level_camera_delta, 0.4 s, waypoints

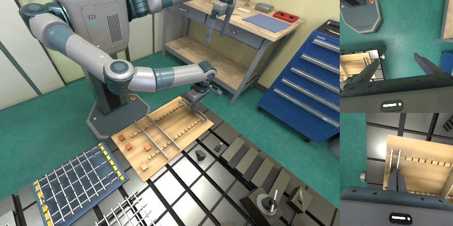R 177 625 530, 0 100 -1, -75 0 -67, 3. L 277 362 854, 0 100 0, 72 0 69, 128. Base. Camera 662, 6 77 63, 100 -8 0

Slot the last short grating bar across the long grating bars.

R499440498500500500497 L500500500
